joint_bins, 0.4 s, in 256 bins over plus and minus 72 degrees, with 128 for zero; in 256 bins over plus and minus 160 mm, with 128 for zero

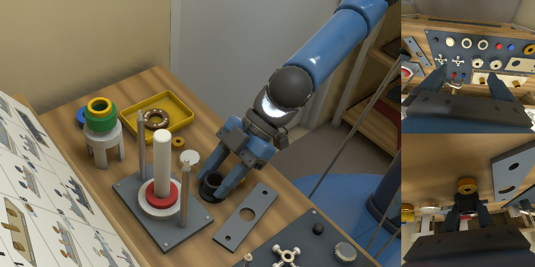R joints -18 4 79 -14 -40 19, 590 -86 29, 70 7 -71, -10 100 0, 39. L joints 1 0 123 0 -107 -1, 467 221 184, 28 0 -96, 0 100 0, 94. Torso joints 757. Base. Camera 916 297 703, -41 -54 -73, -84 54 6

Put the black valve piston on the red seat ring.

128 126 139 130 119 125 74 128 128 128 128 128 128 255 128 128 128 128
